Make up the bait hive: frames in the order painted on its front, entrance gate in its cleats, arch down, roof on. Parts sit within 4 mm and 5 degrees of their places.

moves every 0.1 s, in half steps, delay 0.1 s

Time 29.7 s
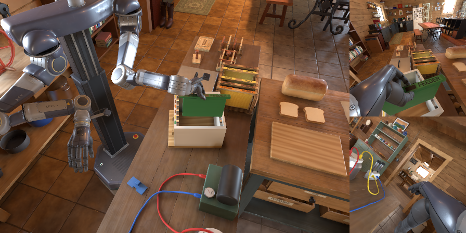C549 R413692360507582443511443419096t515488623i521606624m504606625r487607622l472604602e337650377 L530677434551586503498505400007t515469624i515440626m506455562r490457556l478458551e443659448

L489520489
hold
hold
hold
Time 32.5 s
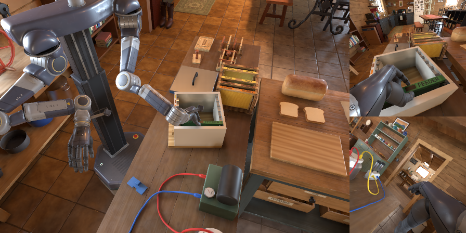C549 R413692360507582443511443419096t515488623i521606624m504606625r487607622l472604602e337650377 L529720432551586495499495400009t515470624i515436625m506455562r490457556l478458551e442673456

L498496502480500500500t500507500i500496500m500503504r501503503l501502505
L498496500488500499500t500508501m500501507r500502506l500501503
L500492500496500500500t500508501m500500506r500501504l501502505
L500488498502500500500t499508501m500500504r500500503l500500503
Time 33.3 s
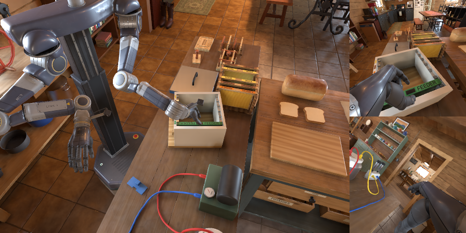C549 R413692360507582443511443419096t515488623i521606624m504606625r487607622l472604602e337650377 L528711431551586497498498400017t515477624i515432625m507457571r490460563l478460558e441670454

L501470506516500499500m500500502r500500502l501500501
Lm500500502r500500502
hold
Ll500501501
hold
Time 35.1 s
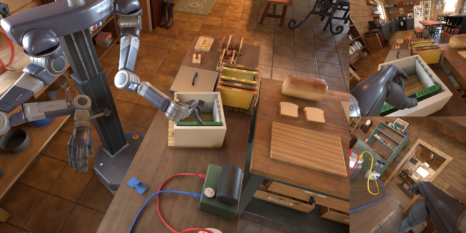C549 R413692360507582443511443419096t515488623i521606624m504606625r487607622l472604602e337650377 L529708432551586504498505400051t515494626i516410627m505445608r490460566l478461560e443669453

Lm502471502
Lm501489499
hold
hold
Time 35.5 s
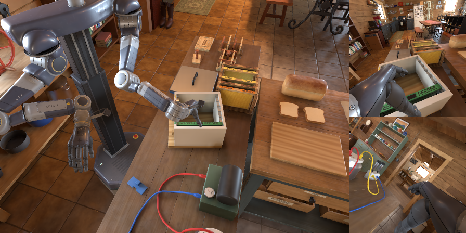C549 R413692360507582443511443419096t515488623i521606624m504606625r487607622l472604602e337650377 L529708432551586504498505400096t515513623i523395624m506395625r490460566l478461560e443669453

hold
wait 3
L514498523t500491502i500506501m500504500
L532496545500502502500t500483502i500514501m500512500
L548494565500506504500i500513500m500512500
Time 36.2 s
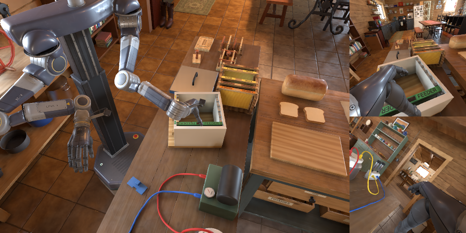C549 R413692360507582443511443419096t515488623i521606624m504606625r487607622l472604602e337650377 L531708435551586504498505400096t515508624i523399625m506396625r490460566l478461560e443669454

L555492575500508504500t500489500i501511500m500512500e511514509
L559492582500506504500t500491499i501511500m500512500
L559492582500506504500t500490499i500512500m500512500
L559492582500506504500t500488500i500511500m500512500
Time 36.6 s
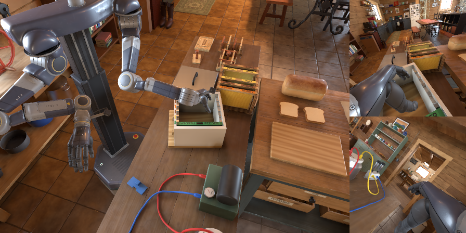C549 R413692360507582443511443419096t515488623i521606624m504606625r487607622l472604602e337650377 L543706451548588501493505400063t515492624i524415626m506412625r490460566l478461560e446673456

L561492582500506504500t500489500i500512500m500512500e536504505
L561492580500506504500t500490500i500505500m500512500e540498502
L559492580500506504500t500498500i500506500m500505500e544498504
L559492582502506504500t500498500m500504500e549496508
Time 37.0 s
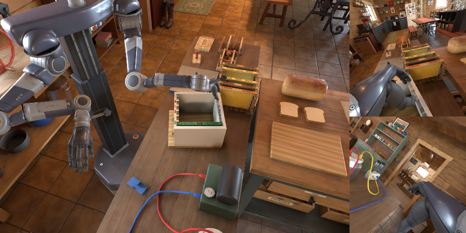C549 R413692360507582443511443419096t515488623i521606624m504606625r487607622l472604602e337650377 L557705468544590498488504401037t515479624i524427626m506427625r490460566l478461560e453674458

L559492582502506504500t500501500i500502500m500501500e553494509
L559492580500508504500t500494499i500503499m500504499r500500499l501500499e557490509
L561492580500508504500t500498500i500501500m500501500r500499500l501500500e561488514
L561492580500506504500t501493499i499504499m500503499r500500499l500499499e565486518
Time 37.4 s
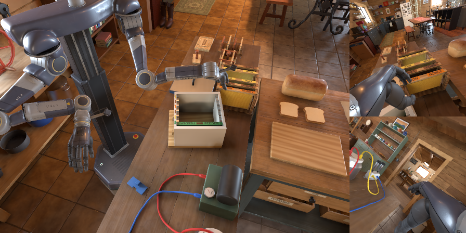C549 R413692360507582443511443419096t515488623i521606624m504606625r487607622l472604602e337650377 L572703488540592496481504402030t515476624i524431625m506431625r490460565l479461559e469672460

L559492580500506504500t500501500i500499500m500499500r500500501l500499500e566482520
L559492580500506502500e566480524
L559496582500506502500l500500501
L557504579500506504500
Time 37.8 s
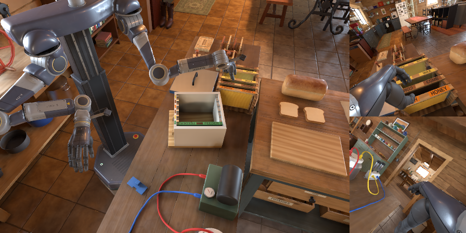C549 R413692360507582443511443419096t515488623i521606624m504606625r487607622l472604602e337650377 L584702503537593495478503403031t515476624i524431625m506430625r490460566l479460559e480669464

L555516575500506504500
L547540562500506502500
L534562547500504502500
L518564526e515512531
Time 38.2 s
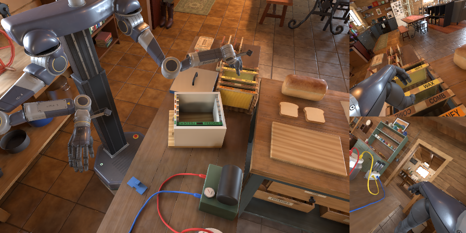C549 R413692360507582443511443419096t515488623i521606624m504606625r487607622l472604602e337650377 L595709518534594493473502404032t515477624i524430625m506430625r490460566l478461560e494667474

L503552508e503512516
L498528502
hold
hold
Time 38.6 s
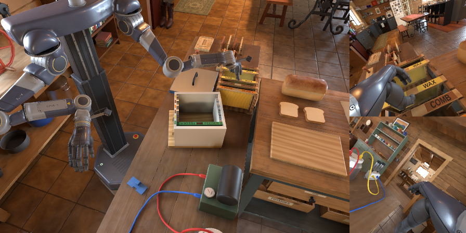C549 R413692360507582443511443419096t515488623i521606624m504606625r487607622l472604602e337650377 L597718521533594493473502404032t515477624i524430625m506430625r490460566l478461560e496669479

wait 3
L498498500
L498496500
L498496500
L498498500
hold
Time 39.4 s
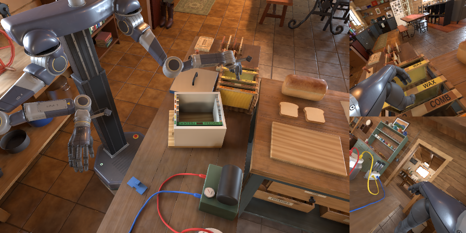C549 R413692360507582443511443419096t515488623i521606624m504606625r487607622l472604602e337650377 L597718520533594493473502404032t515477624i524430625m506430625r490460566l478461560e496669479

hold
L498516500500502500500
L498532500
L498534502
L498526502
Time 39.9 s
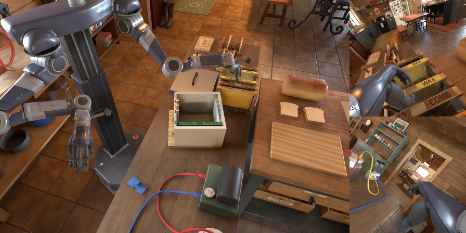C549 R413692360507582443511443419096t515488623i521606624m504606625r487607622l472604602e337650377 L597721520533594493472502404032t515477624i524430625m506430625r490460566l478461560e495670480

L498514502
L498504502
hold
hold
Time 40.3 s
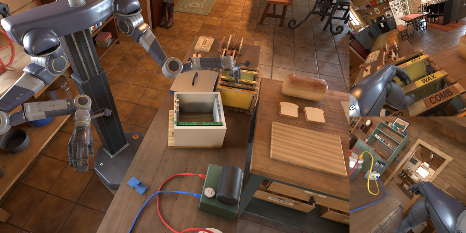C549 R413692360507582443511443419096t515488623i521606624m504606625r487607622l472604602e337650377 L597725520533594493472502404032t515477624i524430625m506430625r490460566l478461560e495672481

Lt500497500i500503500m500503500
Lt500496500i500504500m500504500
hold
Lt500497500i500504500m500504500
Lt500497500i500504500m500504500
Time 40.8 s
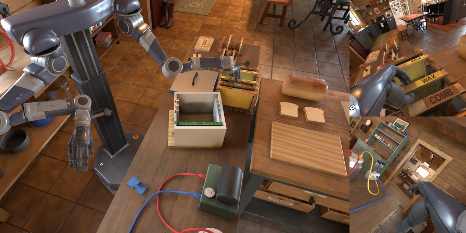C549 R413692360507582443511443419096t515488623i521606624m504606625r487607622l472604602e337650377 L597725520533594493472502404025t515474624i524434625m506433625r490460566l478461560e495672481

hold
Lt500497500i500504500m500504500
Lt500497500i500504500m500504500
Lt500501500i500504500
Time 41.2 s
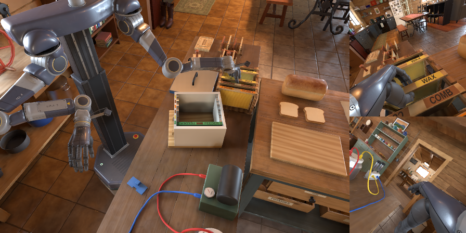C549 R413692360507582443511443419096t515488623i521606624m504606625r487607622l472604602e337650377 L597725520533594493472502404019t515471624i524437625m506437625r490460566l478461560e495672481

Lt500498500i500501500m501500500
Lt501491498i499503499m500502499r500500498l501500498
Lt501485496i499505498m500505498r500500497
L498496500t501484495i499506497m499506497l501500497
L498480502i499508497m500508497r500500497
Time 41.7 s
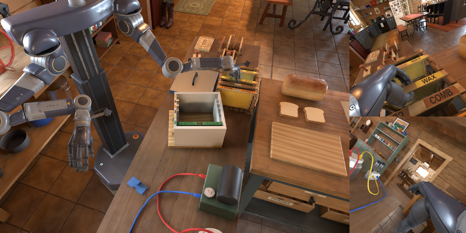C549 R413692360507582443511443419096t515488623i521606624m504606625r487607622l472604602e337650377 L597725520533594493472502404016t515470624i524439625m506438625r490460565l479460559e495672481

L498460502r500500497l500500497
L498436502r500500497
L498416502r500500497l500500498e508468477
L498396502r500500497l500499498e510456473
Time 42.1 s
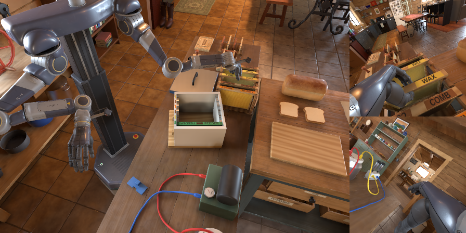C549 R413692360507582443511443419096t515488623i521606624m504606625r487607622l472604602e337650377 L597717520533594492472502404015t515469624i524439625m507439625r490460561l479460555e495670479

L496384502e514452475
L496380500r500499498l500499498e514450479
L491386493e510450479
L471404469500496500500e489464467
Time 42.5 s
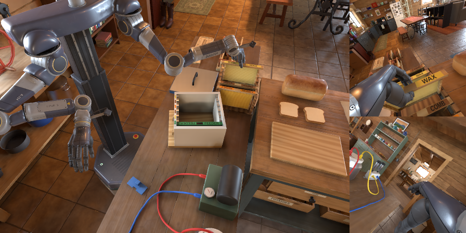C549 R413692360507582443511443419096t515488623i521606624m504606625r487607622l472604602e337650377 L597693520534594493472502404015t515469624i524439625m507439625r490460559l479459553e498659473

L449430443500494500500t502485496r500499498l500499498e464482453
L433462424500492500500e445500447
L424486413502492500500e430516450
L420500408502492500500r499498499e424524455
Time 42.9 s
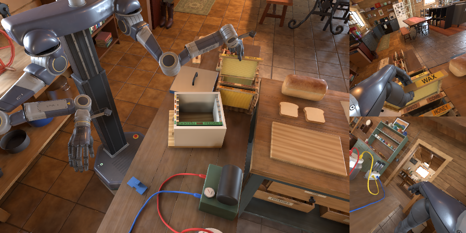C549 R413692360507582443511443419096t515488623i521606624m504606625r487607622l472604602e337650377 L585677506534594494477502403015t516469624i524439625m507439625r491459556l478458551e487656461

L420502410500490500500e425520461
L422502413498490502500e430516470
L422502413500492502500e430512474
L422502413500492500500e432510478
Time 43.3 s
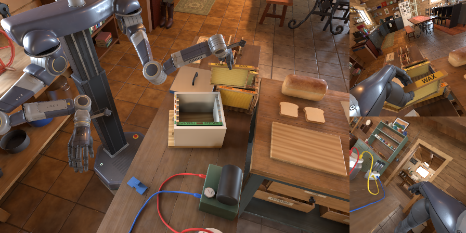C549 R413692360507582443511443419096t515488623i521606624m504606625r487607622l472604602e337650377 L569677488534594496482502402015t516469624i524439625m507439625r490457556l478458551e474659455

L422502411500490500500e435506482
L422502411500490502500e441500485
L422502411500492502500e445498487
L424502411500492500500e449494487
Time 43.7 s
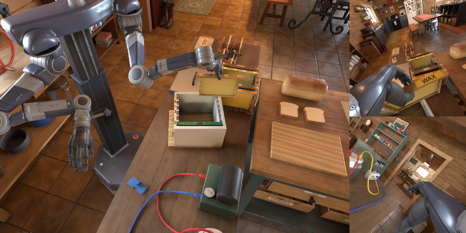C549 R413692360507582443511443419096t515488623i521606624m504606625r487607622l472604602e337650377 L552677468535594499489503401015t516469624i524439625m507439625r490457556l478458551e459661450

L424502413500490500500e455490490
L429504419500492500500e461484490
L438510430500494502500e461472486
L456522452498494502500e471476489
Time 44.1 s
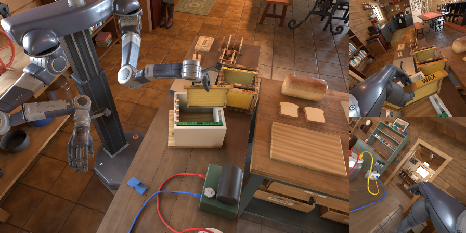C549 R413692360507582443511443419096t515488623i521606624m504606625r487607622l472604602e337650377 L535677449535594501495503400015t516469624i524439625m507439625r490457556l478458551e448659448

L474528474
L489518491
L498506500
hold
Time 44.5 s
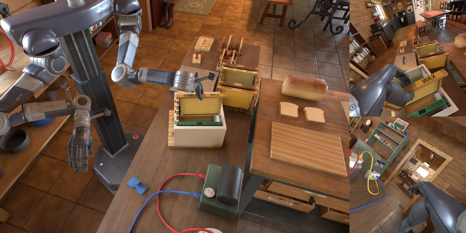C549 R413692360507582443511443419096t515488623i521606624m504606625r487607622l472604602e337650377 L529682441535594501498502400015t516469624i524439625m507439625r490457556l478458551e443657447

hold
hold
hold
hold
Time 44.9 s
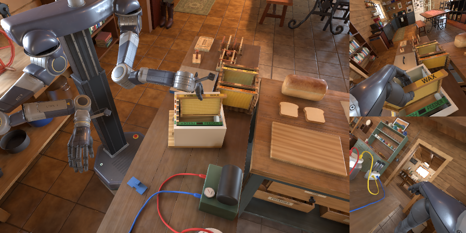C549 R413692360507582443511443419096t515488623i521606624m504606625r487607622l472604602e337650377 L529682441534594501498502400015t516469624i524439625m507439625r490457556l478458551e443657447

L501500506
hold
hold
hold
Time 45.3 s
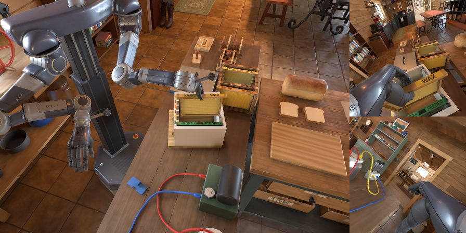C549 R413692360507582443511443419096t515488623i521606624m504606625r487607622l472604602e337650377 L529682441534594501498502400015t516469624i524439625m507439625r490457556l478458551e444657447

L500514504
L499534506
L500552504
L500564504500500500500
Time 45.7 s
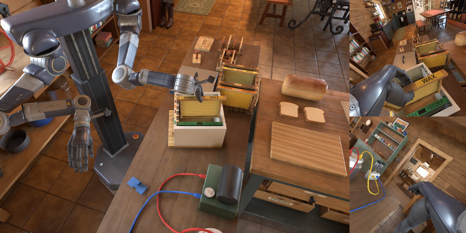C549 R413692360507582443511443419096t515488623i521606624m504606625r487607622l472604602e337650377 L529688441534594501498502400015t516469624i524439625m507439625r490457556l478458551e443659448

L500576504
L500584504e501526514
L500586504e503524512
L498582502t502485495i499507498m499508496e507524513
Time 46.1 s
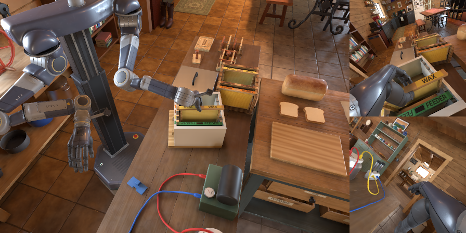C549 R413692360507582443511443419096t515488623i521606624m504606625r487607622l472604602e337650377 L529705441534594502498502400015t516469624i524439625m507439625r490457556l478458551e443665451

L500570504
L500556502
L500540504
L500526504
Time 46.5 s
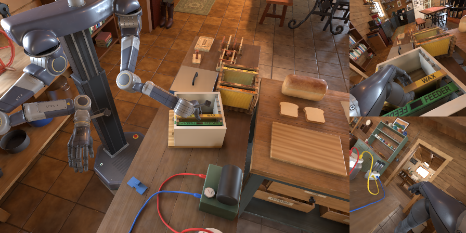C549 R413692360507582443511443419096t515488623i521606624m504606625r487607622l472604602e337650377 L529720441534594502498502400015t516469624i524439625m506439625r490457556l478458551e444671454

L498512504
hold
L500498502
hold
Lt501488497i499505499m499506498
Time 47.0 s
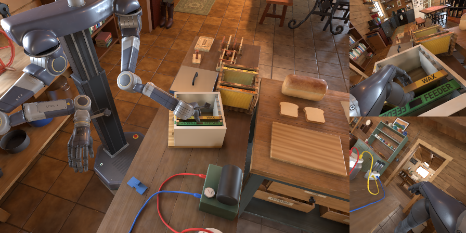C549 R413692360507582443511443419096t515488623i521606624m504606625r487607622l472604602e337650377 L529723441534594501498502400015t516469624i524439625m506439625r490457556l478458551e445672455

Lt500496499i500502499m500502499
L500500504t500501500i500499500m500499500
Lt500502500i500498500m500498500
L500496502t500503500i500497500m500497500
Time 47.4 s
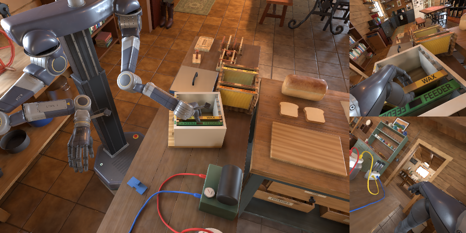C549 R413692360507582443511443419096t515488623i521606624m504606625r487607622l472604602e337650377 L529723442534594501498502400019t516471624i525438625m506438625r490457556l478458551e445672455

L500492502t500504500i500496500m500496500
L500486504
L500472504t500501500i500497500m500497500r500501502l500501501
L502454504m500498500r501503503l501503503
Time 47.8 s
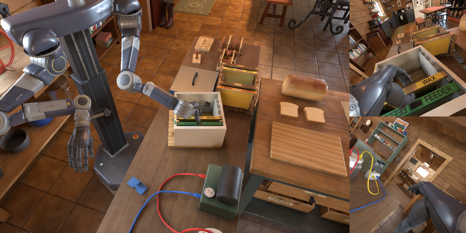C549 R413692360507582443511443419096t515488623i521606624m504606625r487607622l472604602e337650377 L529721442534594501498502400026t516475624i525434625m506434625r490457556l478458551e445671455

L509432513i499498500m500498500r500502506l500501504e497476486
L522420526500502500500r500501504l500501503e501476484
L545442552500506500500t500501500l501501506e517490493
L571472577502508500500r500500502e534506505
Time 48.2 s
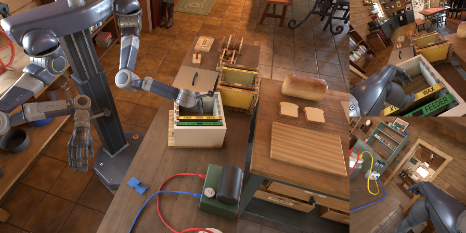C549 R413692360507582443511443419096t515488623i521606624m504606625r487607622l472604602e337650377 L533706445534594501496502400027t516474624i524432625m506432625r490460561l478460555e444668453

L584490590502510500500r500500502e545512510
L584498592500510500500r500500502e549510510
L582500590500510498500r500500502e553508513
L582498590500510498500r500500502e559506515
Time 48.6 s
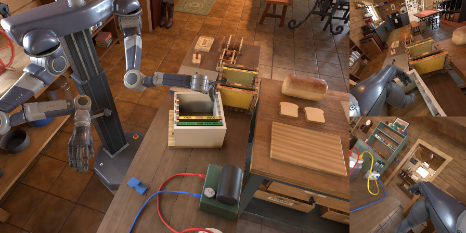C549 R413692360507582443511443419096t515488623i521606624m504606625r487607622l472604602e337650377 L551704464533594499489503401028t515475624i524432625m506432625r490460563l479461559e453669454

L582498590500510498500r500500502e565500516
L582500590500510498500e569496518
L582500588500510498500r500500501
L584500588500510498500
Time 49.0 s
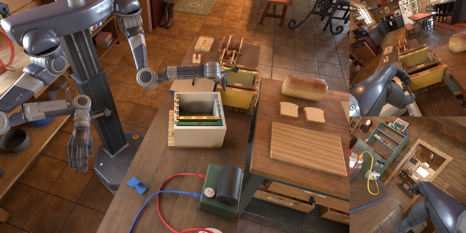C549 R413692360507582443511443419096t515488623i521606624m504606625r487607622l472604602e337650377 L572704486534594497481503402028t515475624i524432625m506432625r490460566l479461559e471669459

L584504588498510498500
L581512586498510500500e577484539
L570530575500508500500e564490542
L553550557500506498500e548504545
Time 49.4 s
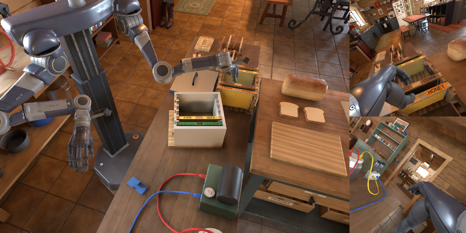C549 R413692360507582443511443419096t515488623i521606624m504606625r487607622l472604602e337650377 L589707504533594494474503404028t515475624i524432625m506432625r490460566l479461559e487666468

L531556533
L511550513
L500528502
hold
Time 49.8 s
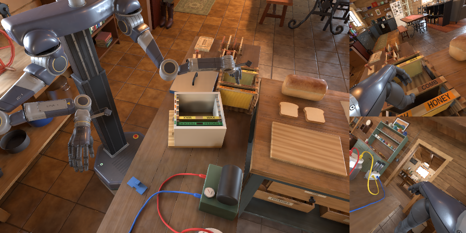C549 R413692360507582443511443419096t515488623i521606624m504606625r487607622l472604602e337650377 L594717509533594494473503404028t515475624i524432625m506432625r490460566l479461559e491669473

hold
hold
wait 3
L498500500
hold
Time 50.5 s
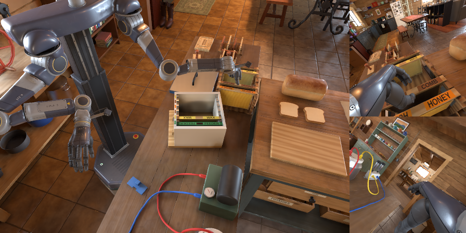C549 R413692360507582443511443419096t515488623i521606624m504606625r487607622l472604602e337650377 L594718508534594493473503404028t515475624i524432625m506432625r490460566l479461559e491669473

hold
hold
L500516502500502500500t500502500i500498500m500498500
L500532500
L498534502
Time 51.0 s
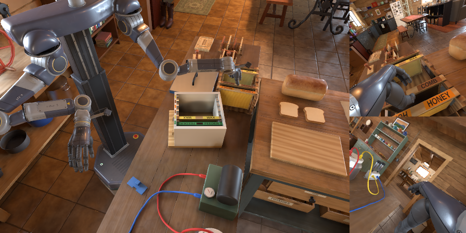C549 R413692360507582443511443419096t515488623i521606624m504606625r487607622l472604602e337650377 L594720508533594493472503404030t515476624i524431625m506431625r490460566l479461559e491671475

L498526502
L498514502
hold
hold
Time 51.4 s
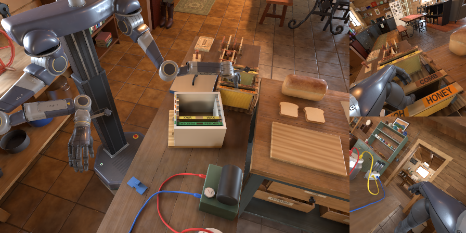C549 R413692360507582443511443419096t515488623i521606624m504606625r487607622l472604602e337650377 L594725508534594493472503404032t515477624i524430625m506430625r490460566l479461559e490672476

hold
Lt500495500i500504500m500504500
hold
Li500504500m500504500
Lt500496500i500504500m500505500
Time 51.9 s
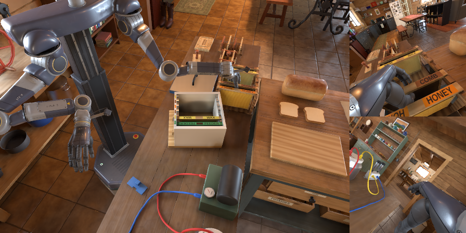C549 R413692360507582443511443419096t515488623i521606624m504606625r487607622l472604602e337650377 L594725508534594493472503404025t515473624i524433625m506433625r490460566l479461559e490672476

Lt500496500i500504500
Li500505500m500505500
Lt500496500i500505500m500505500
Lt500499500i500501500m500501500
